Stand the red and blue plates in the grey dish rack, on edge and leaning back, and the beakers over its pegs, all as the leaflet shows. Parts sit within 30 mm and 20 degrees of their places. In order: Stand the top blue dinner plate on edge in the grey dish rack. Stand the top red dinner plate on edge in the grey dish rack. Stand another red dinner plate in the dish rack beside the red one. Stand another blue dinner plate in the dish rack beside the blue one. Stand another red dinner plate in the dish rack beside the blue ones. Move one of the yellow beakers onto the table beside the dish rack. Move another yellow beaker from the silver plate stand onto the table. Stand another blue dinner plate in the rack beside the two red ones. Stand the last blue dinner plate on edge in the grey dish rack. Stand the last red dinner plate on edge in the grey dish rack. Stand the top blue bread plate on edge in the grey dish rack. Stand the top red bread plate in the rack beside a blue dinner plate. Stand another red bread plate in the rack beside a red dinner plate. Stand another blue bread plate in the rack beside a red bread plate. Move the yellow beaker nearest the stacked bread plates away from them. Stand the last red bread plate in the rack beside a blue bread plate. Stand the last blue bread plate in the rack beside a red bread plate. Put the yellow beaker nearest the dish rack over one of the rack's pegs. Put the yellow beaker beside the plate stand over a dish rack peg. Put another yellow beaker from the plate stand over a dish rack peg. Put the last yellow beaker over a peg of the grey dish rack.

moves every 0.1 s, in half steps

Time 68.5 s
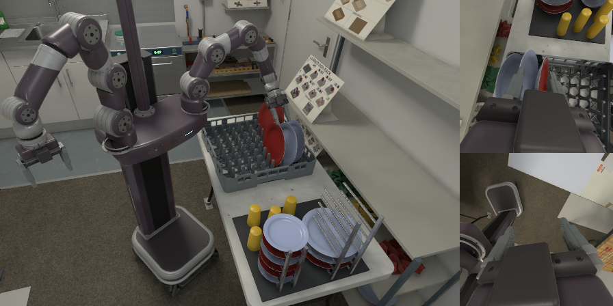C540 R369665410500600500430500428094e397572462 L574703543531573439405517472048e519603563

L550510403498518506509
L545518403503516509500
L541522402506516513508
L534526402509516516500
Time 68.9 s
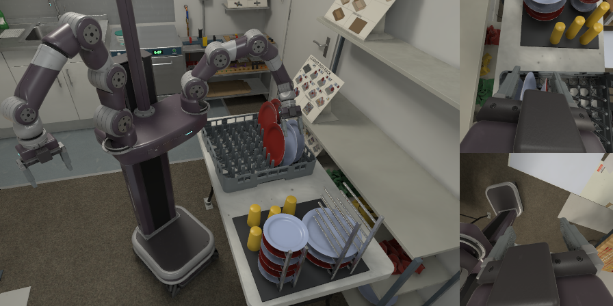C540 R369665410500600500430500428094e397572462 L582706526519576437402510483065e529608552

L528528401512514515506
L517530398514512514500
L506528396516510513500
L496528397517510511500
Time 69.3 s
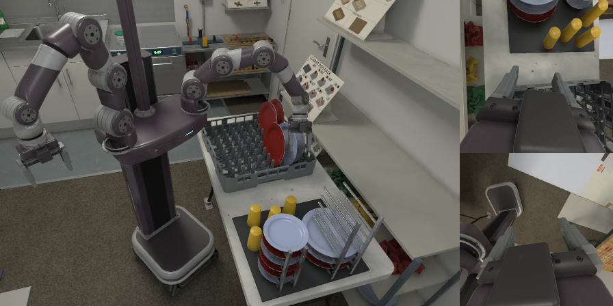C540 R369665409500600500430500428094e397572462 L586714502503584445400499494071e536614537

L489530397519508508500
L483532400518506505500
L477536401518506502500
L472540405517504499500
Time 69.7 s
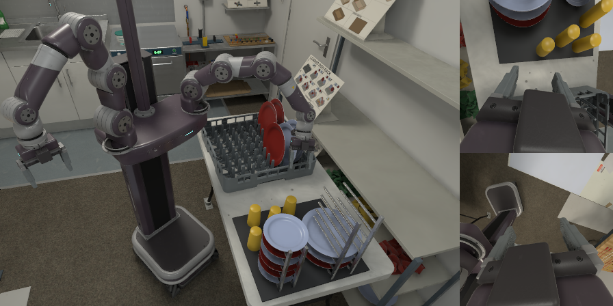C540 R369665409500600500430500428094e397572462 L582721481496590457400495499071e537619521

L469548410516504498500
L469556420515502496500
L473562432513502494500
L478560450509502494500
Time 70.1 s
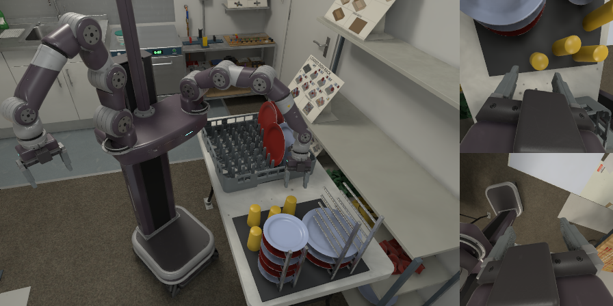C540 R369665409500600500430500428094e397572462 L577734465498594467400498500071e535626506

L485552468506500494500
L493532486
hold
hold
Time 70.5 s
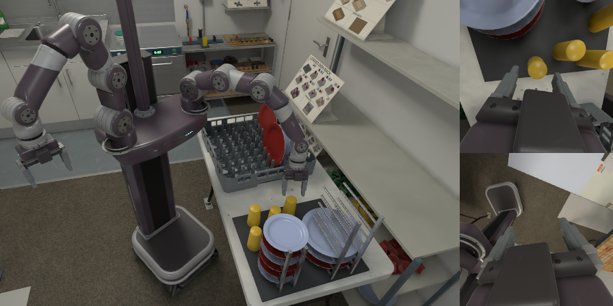C540 R369665409500600500430500428094e397572462 L575739462500595469400500500071e535632501

L498498503501500498500
hold
hold
hold
hold
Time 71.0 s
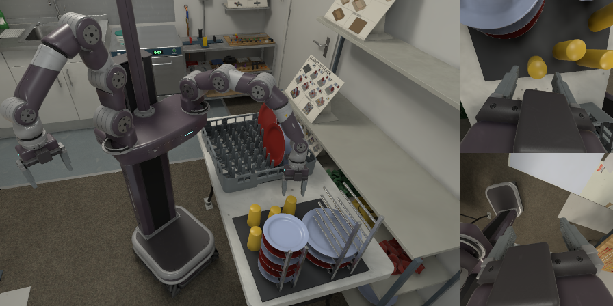C540 R369665409500600500430500428094e397572462 L575739462500595469400500500071e535632501

hold
L499496504
hold
L498498503
hold
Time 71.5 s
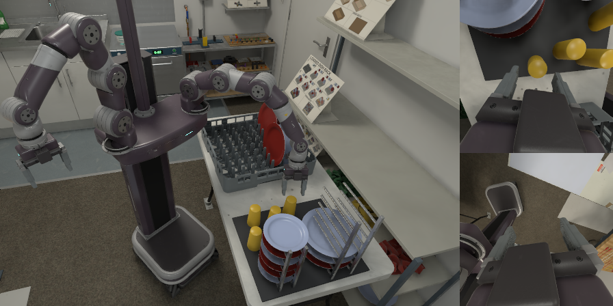C540 R369665409500600500430500428094e397572462 L575739463500595469400500500071e535631501

hold
L494524498
L490548493
L491556492
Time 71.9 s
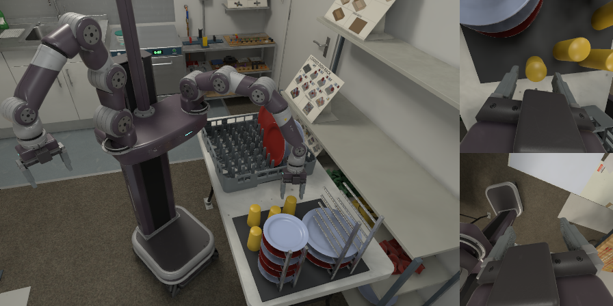C540 R369665409500600500430500428094e397572462 L574746462500595470400500500071e535635500

L496546488
L498536489
L498528492
L501514496
